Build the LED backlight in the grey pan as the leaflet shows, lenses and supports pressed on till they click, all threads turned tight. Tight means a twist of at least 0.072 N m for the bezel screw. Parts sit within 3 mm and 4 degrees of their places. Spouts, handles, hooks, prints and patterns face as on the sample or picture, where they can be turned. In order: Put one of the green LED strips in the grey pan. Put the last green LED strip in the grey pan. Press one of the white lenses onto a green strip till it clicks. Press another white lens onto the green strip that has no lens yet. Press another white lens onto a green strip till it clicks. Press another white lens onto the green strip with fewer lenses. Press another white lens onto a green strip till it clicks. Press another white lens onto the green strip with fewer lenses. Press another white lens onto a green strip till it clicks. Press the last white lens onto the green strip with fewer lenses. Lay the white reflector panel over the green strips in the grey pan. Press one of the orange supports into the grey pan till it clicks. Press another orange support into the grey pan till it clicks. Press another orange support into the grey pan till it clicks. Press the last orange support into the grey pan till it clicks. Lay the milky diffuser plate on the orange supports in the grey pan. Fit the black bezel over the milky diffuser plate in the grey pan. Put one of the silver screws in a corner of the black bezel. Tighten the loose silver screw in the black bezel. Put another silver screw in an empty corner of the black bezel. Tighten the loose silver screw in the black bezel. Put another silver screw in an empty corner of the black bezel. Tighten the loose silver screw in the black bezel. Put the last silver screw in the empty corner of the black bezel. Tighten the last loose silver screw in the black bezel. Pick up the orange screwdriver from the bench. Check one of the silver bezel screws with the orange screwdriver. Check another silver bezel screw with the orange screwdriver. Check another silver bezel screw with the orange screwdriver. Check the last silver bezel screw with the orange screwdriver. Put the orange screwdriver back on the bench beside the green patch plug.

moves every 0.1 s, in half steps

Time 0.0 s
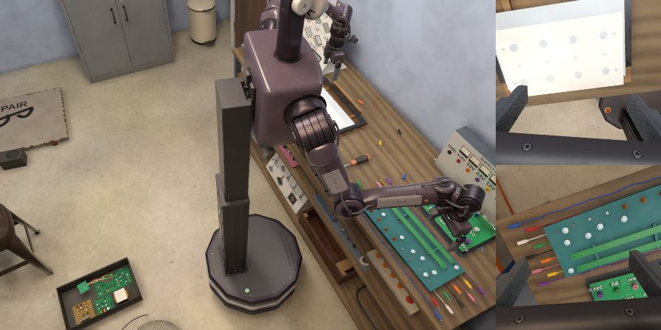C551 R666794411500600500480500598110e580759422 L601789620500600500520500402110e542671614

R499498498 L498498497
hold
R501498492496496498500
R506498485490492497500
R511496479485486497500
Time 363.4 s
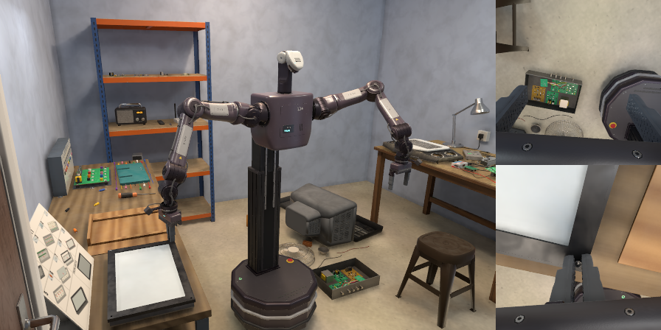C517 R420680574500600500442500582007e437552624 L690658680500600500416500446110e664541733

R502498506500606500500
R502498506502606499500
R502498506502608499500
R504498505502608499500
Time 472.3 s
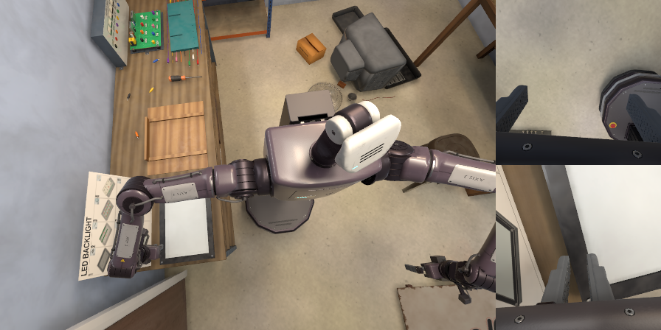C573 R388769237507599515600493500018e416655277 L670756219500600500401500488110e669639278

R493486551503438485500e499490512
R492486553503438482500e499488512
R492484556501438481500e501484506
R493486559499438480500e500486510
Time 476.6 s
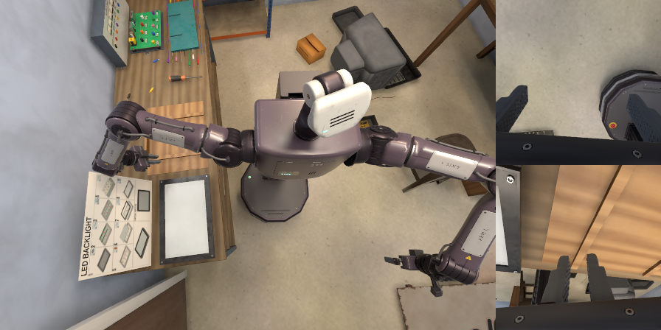C573 R381754342544587523454500589018e407641334 L647756225500600500400500501110e654639284

B439483451
B437482449
B436482448
B437482448
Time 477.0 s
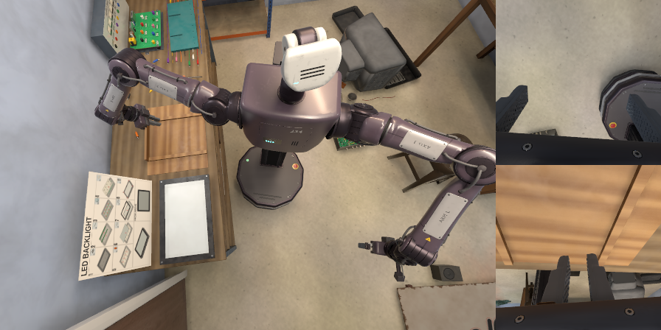C573 R376754394547587516468500595018e402642382 L622756237500600500401500517110e638639294

B439483450
B442484453
B448485457
B454487462
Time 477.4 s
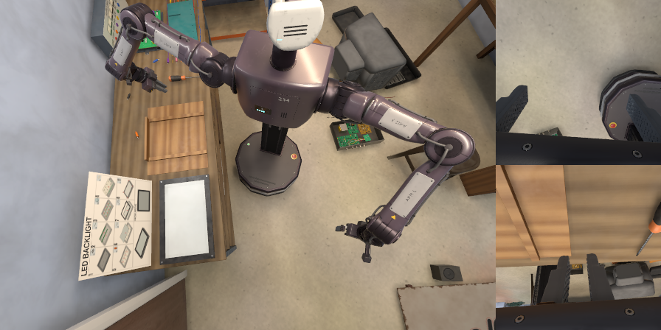C573 R380754442549587509482500598018e404641427 L600756252500600500405500531110e624639305

B462489469
B471491476
B481493484
B490496491
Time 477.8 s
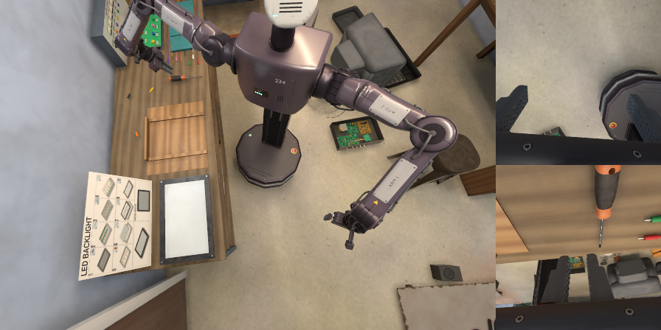C573 R385754468550587505490500600018e407641450 L590755261500600500408500538110e617639312

hold
hold
hold
hold
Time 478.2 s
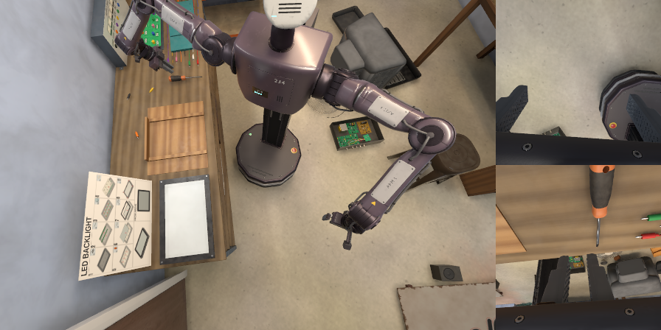C573 R386754468550587505491500600018e407642451 L589756260500600500408500539110e617639312

hold
R491512509500500500534
R479526512
R463542518
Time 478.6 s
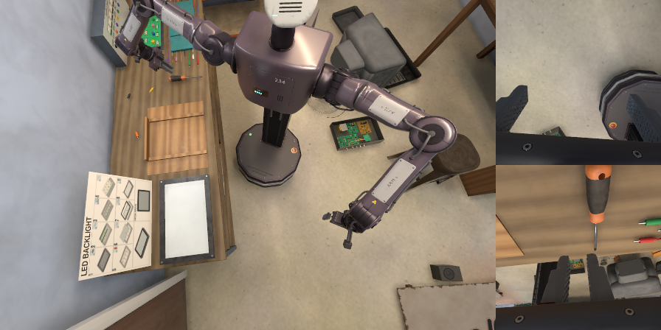C573 R383757470550587505491500600024e405645450 L589756261500600500408500539110e617639312

R453556525
R450564526
R454560526499498502500
R470548518
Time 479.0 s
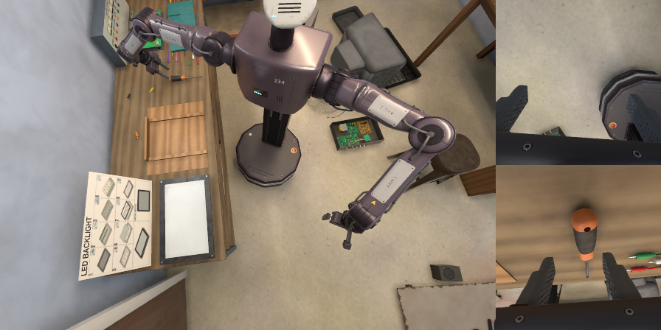C573 R373770475550586505490500600052e399663441 L589756261500600500408500539110e617639312

R487534511
R497518505
hold
hold
